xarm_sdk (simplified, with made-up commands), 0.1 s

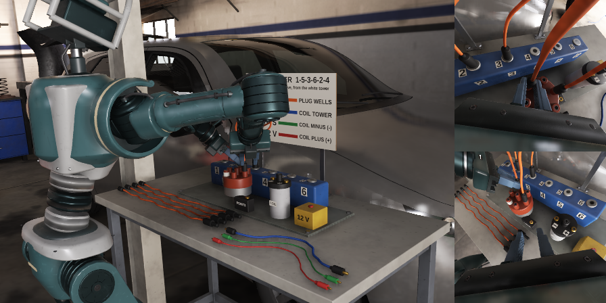R 435 -178 1019, 45 53 -72, 77 -64 0, 27. L 552 -3 971, 61 -35 -71, -50 -86 0, 15. Base. Camera -446 -1093 1330, 64 74 -22, 74 -67 -5
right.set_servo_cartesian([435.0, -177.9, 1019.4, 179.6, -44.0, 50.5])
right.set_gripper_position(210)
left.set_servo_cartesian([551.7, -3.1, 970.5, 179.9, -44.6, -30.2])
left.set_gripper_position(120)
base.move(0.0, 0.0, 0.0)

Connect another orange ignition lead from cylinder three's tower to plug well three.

right.set_servo_cartesian([436.2, -178.1, 1018.4, 179.8, -44.0, 50.4])
left.set_servo_cartesian([551.9, -2.2, 955.1, 180.0, -43.6, -30.1])
left.set_gripper_position(2)
base.move(-0.1, -0.1, 0.0)
